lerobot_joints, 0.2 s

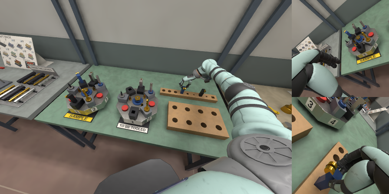R joints 53 64 -45 39 144 -91 -58, 530 -492 943, 0 0 -100, 49 87 0, 15, tips 13 25 105, 20 53 106, 5 53 106. L joints 73 140 -33 137 147 -79 55, 270 328 1275, 0 0 -100, -100 0 0, 81, tips 13 10 103, 18 -89 104, 3 -90 105. Torso joints 305. Base. Head -19 44. Camera 103 -28 1433, 63 -23 -74, -33 -95 2
{"right_j1.pos": 52.9, "right_j2.pos": 63.7, "right_j3.pos": -44.6, "right_j4.pos": 38.5, "right_j5.pos": 144.0, "right_j6.pos": -91.4, "right_j7.pos": -58.1, "right_grip.pos": 19, "right_thumb_x.pos": 12.6, "right_thumb_y.pos": 25.4, "right_thumb_z.pos": 104.6, "right_index_x.pos": 20.2, "right_index_y.pos": 53.1, "right_index_z.pos": 105.7, "right_middle_x.pos": 5.1, "right_middle_y.pos": 53.2, "right_middle_z.pos": 105.5, "left_j1.pos": 73.1, "left_j2.pos": 140.3, "left_j3.pos": -32.7, "left_j4.pos": 136.7, "left_j5.pos": 147.1, "left_j6.pos": -79.3, "left_j7.pos": 54.8, "left_grip.pos": 100, "left_thumb_x.pos": 12.7, "left_thumb_y.pos": 10.3, "left_thumb_z.pos": 103.3, "left_index_x.pos": 17.8, "left_index_y.pos": -89.0, "left_index_z.pos": 104.3, "left_middle_x.pos": 3.4, "left_middle_y.pos": -89.5, "left_middle_z.pos": 105.3, "t1.pos": 304.7, "forward.pos": 0.0, "left.pos": 0.0, "turn_left.pos": 0.0, "pan.pos": -19.0, "tilt.pos": 44.0}

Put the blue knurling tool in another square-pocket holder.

{"right_j1.pos": 53.1, "right_j2.pos": 63.8, "right_j3.pos": -44.6, "right_j4.pos": 38.5, "right_j5.pos": 144.0, "right_j6.pos": -91.6, "right_j7.pos": -58.0, "right_grip.pos": 0, "right_thumb_x.pos": 14.5, "right_thumb_y.pos": 38.9, "right_thumb_z.pos": 100.1, "right_index_x.pos": 19.0, "right_index_y.pos": 44.7, "right_index_z.pos": 103.5, "right_middle_x.pos": 4.7, "right_middle_y.pos": 45.8, "right_middle_z.pos": 102.2, "left_j1.pos": 73.1, "left_j2.pos": 140.3, "left_j3.pos": -32.6, "left_j4.pos": 136.7, "left_j5.pos": 147.1, "left_j6.pos": -79.3, "left_j7.pos": 54.8, "left_grip.pos": 100, "left_thumb_x.pos": 12.7, "left_thumb_y.pos": 10.3, "left_thumb_z.pos": 103.3, "left_index_x.pos": 17.8, "left_index_y.pos": -89.0, "left_index_z.pos": 104.3, "left_middle_x.pos": 3.4, "left_middle_y.pos": -89.5, "left_middle_z.pos": 105.3, "t1.pos": 304.7, "forward.pos": 0.0, "left.pos": -0.1, "turn_left.pos": 0.0, "pan.pos": -19.1, "tilt.pos": 44.0}
